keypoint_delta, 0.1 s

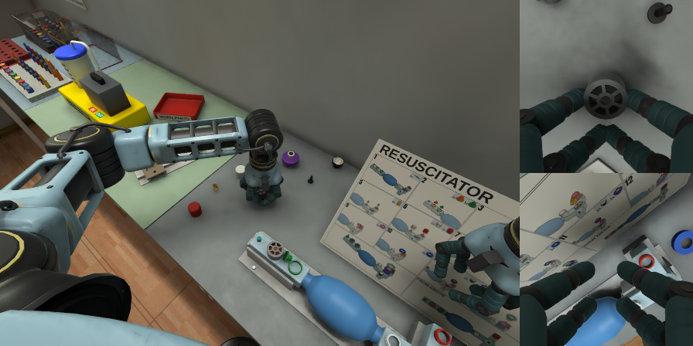R 313 411 120, 0 100 0, 21 1 -98, 18, tips 19 -17 131, 19 17 131, -19 17 131, -19 -17 131. L 6 545 371, 0 100 0, 99 0 12, 27, tips 19 21 129, 19 -22 131, -19 -4 130, -19 5 130. Base. Camera 583, 0 77 64, 100 0 0

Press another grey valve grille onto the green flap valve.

R500500500500500504501500495t500500500i500501500m500500500r500500500 L509459467485499496513499503t500469485i500546469m500540462r500461463 B500500500
